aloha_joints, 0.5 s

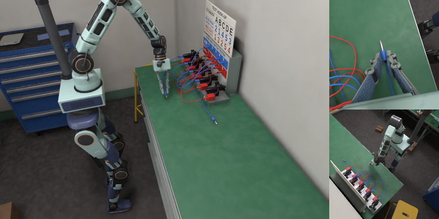R joints -12 36 3 116 -36 42 138, 445 6 926, -2 -38 -93, -100 5 0, 13. Torso joints 428. Base. Camera 203 -1167 1772, 15 75 -64, 97 -24 -6
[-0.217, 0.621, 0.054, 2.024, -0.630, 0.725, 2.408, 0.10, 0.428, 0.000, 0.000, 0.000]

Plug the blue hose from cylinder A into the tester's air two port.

[-0.206, 0.511, 0.176, 1.951, -0.718, 0.759, 1.964, 0.00, 0.428, 0.000, 0.000, 0.000]
